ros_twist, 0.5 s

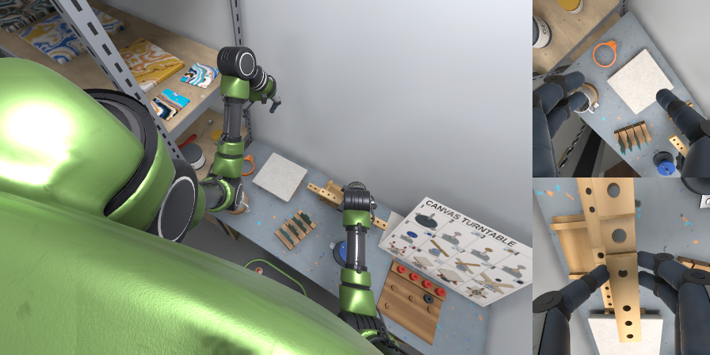R 524 -69 144, 9 1 -100, -100 0 -9, 24, tips 0 -19 144, 12 22 147, -12 22 146. L 545 352 410, 11 17 -98, 71 -71 -4, 74, tips 0 46 145, 12 -45 147, -12 -45 147. Base. Camera 88 35 979, 39 25 -89, 53 -85 0

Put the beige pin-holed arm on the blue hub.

right_twist: {linear: {x: -0.180, y: -0.099, z: 0.017}, angular: {x: 0.00, y: 0.00, z: 0.00}}
right_gripper: {position: 0.010}
right_thumb: {thumb_x: 0.000, thumb_y: 0.000, thumb_z: 0.000}
right_index: {index_x: 0.000, index_y: 0.000, index_z: 0.000}
right_middle: {middle_x: 0.000, middle_y: 0.000, middle_z: 0.000}
left_twist: {linear: {x: 0.000, y: 0.000, z: 0.000}, angular: {x: 0.00, y: 0.00, z: 0.00}}
left_gripper: {position: 0.074}
left_thumb: {thumb_x: 0.000, thumb_y: 0.000, thumb_z: 0.000}
left_index: {index_x: 0.000, index_y: 0.000, index_z: 0.000}
left_middle: {middle_x: 0.000, middle_y: 0.000, middle_z: 0.000}
cmd_vel: {linear: {x: 0.000, y: 0.000}, angular: {z: 0.000}}
